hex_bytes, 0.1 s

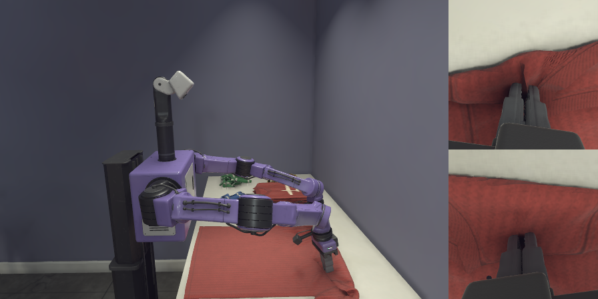R 346 637 932, 20 98 3, 15 0 -99, 6. L 402 637 1164, 20 97 -13, -52 0 -86, 7. Base. Camera 1456, -1 21 98, 100 3 0

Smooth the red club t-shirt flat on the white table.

8017F7800800800800E7F801808800800800800EAD800800800
